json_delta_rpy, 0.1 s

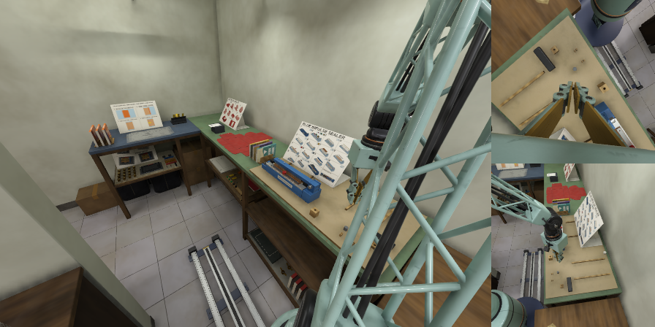R 244 -487 167, -3 -1 -100, 70 72 -2, 5. Base. Camera 56 162 648, 72 -45 -53, -53 -85 0

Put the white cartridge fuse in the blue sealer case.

{"arm": {"position": {"x": 23.2, "y": -1.5, "z": 5.1}, "rotation": {"roll": 0.1, "pitch": -0.1, "yaw": 0.9}, "grip": 0.00}}
